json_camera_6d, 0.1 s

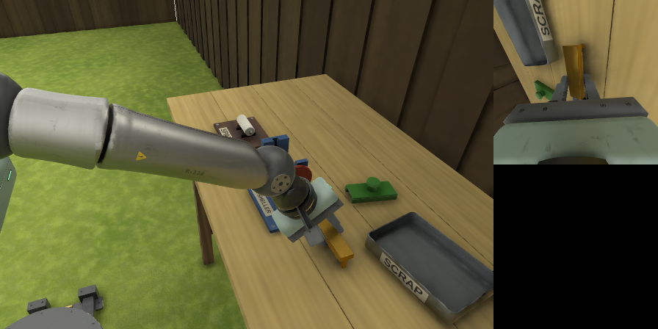R 157 131 678, 55 54 64, -77 62 13, 30. Base. Camera 544, -1 -80 -60
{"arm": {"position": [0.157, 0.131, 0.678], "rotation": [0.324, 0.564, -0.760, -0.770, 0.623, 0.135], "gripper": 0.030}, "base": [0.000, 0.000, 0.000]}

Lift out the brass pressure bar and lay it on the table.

{"arm": {"position": [0.157, 0.132, 0.679], "rotation": [0.324, 0.564, -0.760, -0.770, 0.623, 0.135], "gripper": 0.042}, "base": [0.000, 0.000, 0.000]}
